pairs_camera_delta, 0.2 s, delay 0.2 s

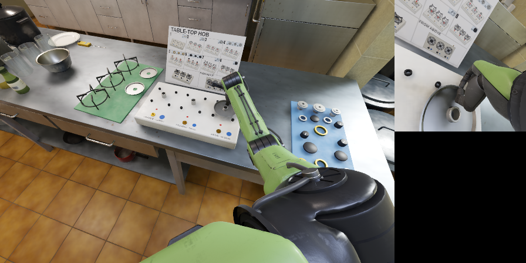R 161 -145 851, -3 60 80, 45 -70 55, 0, tips 18 39 106, 19 52 108, 6 45 64, -10 42 56. Base. Head -26 54. Camera 677, 0 -58 -81

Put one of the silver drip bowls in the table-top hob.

position x=-1 y=+6 z=+8 rotation rx=+0.1 ry=-0.6 rz=-0.7 thumb thumb_x=+2 thumb_y=+14 thumb_z=-9 index index_x=+3 index_y=-14 index_z=-9 middle middle_x=+0 middle_y=+0 middle_z=+0 ring ring_x=+0 ring_y=+0 ring_z=+0 | base forward=+0 left=+0 turn_left=+0.0 | head pan=+0.1 tilt=+0.0
